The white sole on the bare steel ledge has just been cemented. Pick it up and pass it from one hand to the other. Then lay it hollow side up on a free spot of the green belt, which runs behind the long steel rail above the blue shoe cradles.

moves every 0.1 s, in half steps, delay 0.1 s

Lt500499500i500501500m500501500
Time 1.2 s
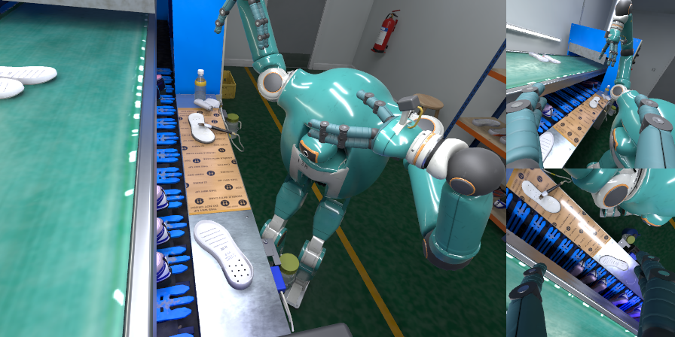C539 R498554467499600500586500449126t500425646i512574647m488574647e498534531 L550561382433507574571476567126t500575645i512426647m488426647e624620354

R499502497500496500500 L494510498498500499500t500491500i500509500m500509500
R502506494498490499500 L486528495494502498500t500488500i500512500m500512500
R502510489497482498500e476510496 L477546491491502496500t500489500i500511500m500511500
R500514486495476497500e459518489 L470562491486502495500t500496501i500501500m500501500
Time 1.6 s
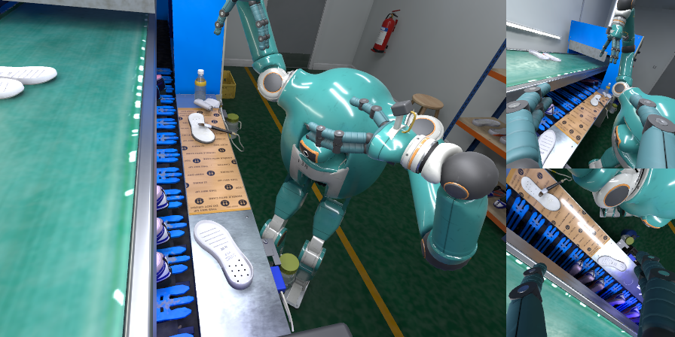C539 R498555466500600499588500453126t500425646i512574647m488574647e497535531 L548565381434510574571477567112t500565646i512436647m488436647e624621354

R500516483495472497500e456520487 L464574490483502493500t500488502i500509502m500509502
R501518481495468497500 L457586488481504492500t500501500i500503500m500503500
R504518481493468495500 L457588488480504494500t500500498
R504520481493468495500 L460590487478504492500t500501499i500500499m500500499
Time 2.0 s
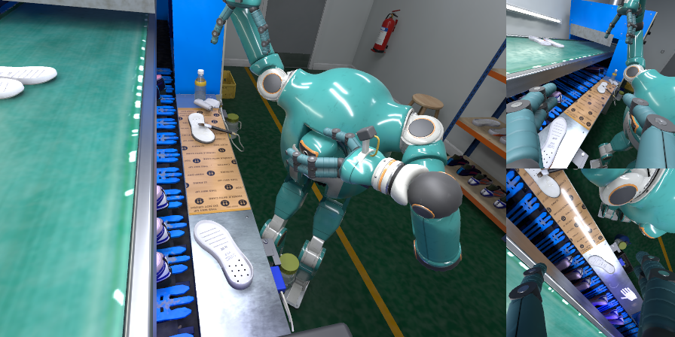C539 R498558462503600496597496474126t500425646i512574647m488574647e489538529 L539583379437523574572482567100t500559647i512442648m488442648e622625355

R502520480492466497500 L462590488480504491500t500485501i500510501m500510501
R502518480492466497500 L460592487480502491500t500501500i500499500m500499500
R502518480492466497500 L460592487481502492500t500503499
R504520481491466499500 L464592490480504494500
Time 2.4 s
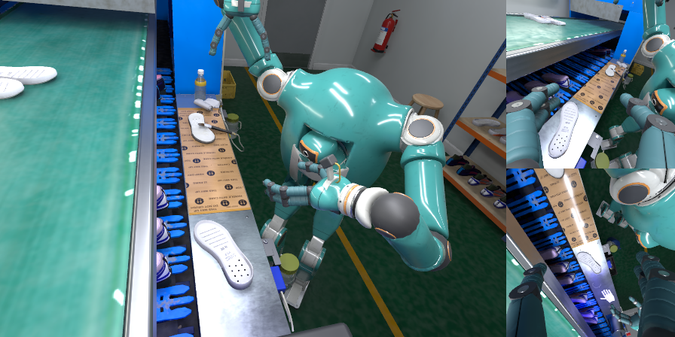C539 R499562458507599492600493500126t500425646i512574647m488574647e483541527 L531604376441538571573488567093t500555647i512445648m488445648e619628357

R504520481491468499500 L465594491478504492500
R502518480491468499500 L465594491480502491500i500499499m500499499
R502518480491468499500 L465592491480502491500
R502518480491468499500 L467592492478502492500
